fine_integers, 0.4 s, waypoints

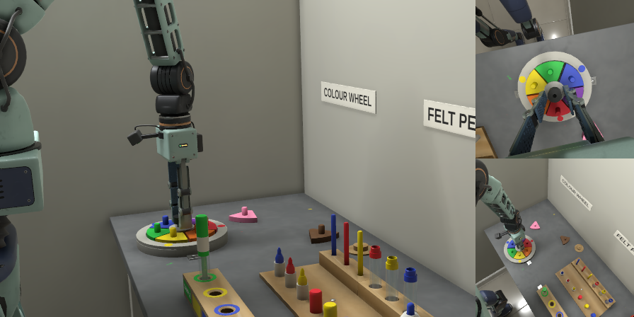R 361 220 858, 0 0 -100, -9 100 0, 42. Base. Camera 119 -1057 1239, 27 94 -20, 96 -29 -5
36058,22044,85792,1346,-31368,26,4181,0,0,0

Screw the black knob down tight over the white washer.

36002,22063,85802,14685,-27762,-34,4183,-12,-4,0
